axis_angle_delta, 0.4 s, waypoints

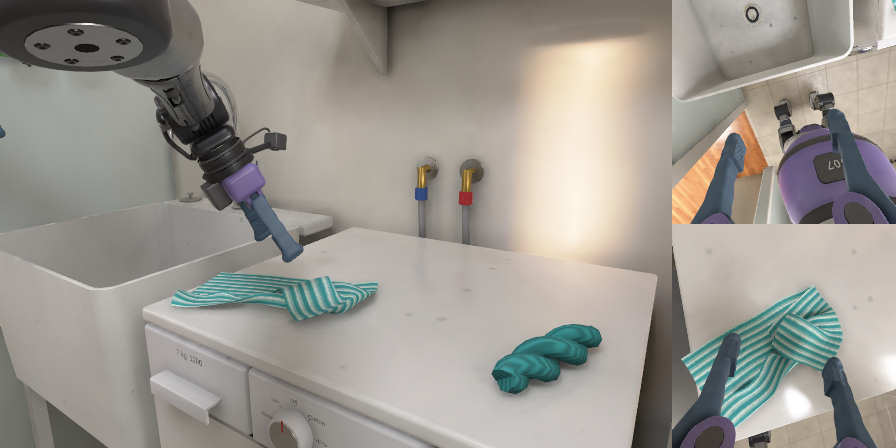R 568 -352 92, 43 -20 -88, -44 -90 0, 100. L 375 93 252, 0 0 -100, 0 -100 0, 100. Camera 107 -800 273, 78 58 -24, 59 -81 -2

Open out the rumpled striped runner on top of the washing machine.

right position: 3.3 -1.1 -3.3; rotation: 0.03 -0.01 -1.00 15.1; gripper: 6.0
left position: 0.0 0.0 0.0
